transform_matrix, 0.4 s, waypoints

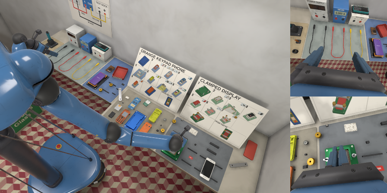R 476 -701 845, 66 0 -75, 0 -100 0, 8. L 452 328 988, 64 -7 -77, -11 -99 0, 94. Base. Camera -91 -715 1879, 54 27 -80, 54 -84 8
right matrix: 0.753 -0.004 0.658 0.476 -0.005 -1.000 -0.002 -0.701 0.658 -0.002 -0.753 0.845; gripper: 0.008
left matrix: 0.761 -0.109 0.640 0.452 -0.082 -0.994 -0.072 0.328 0.644 0.002 -0.765 0.988; gripper: 0.094
base: 0.000 0.000 0.000

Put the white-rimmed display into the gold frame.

right matrix: 0.753 -0.005 0.658 0.476 -0.005 -1.000 -0.002 -0.702 0.658 -0.001 -0.753 0.896; gripper: 0.009
left matrix: 0.761 -0.109 0.640 0.452 -0.082 -0.994 -0.072 0.329 0.644 0.002 -0.765 0.988
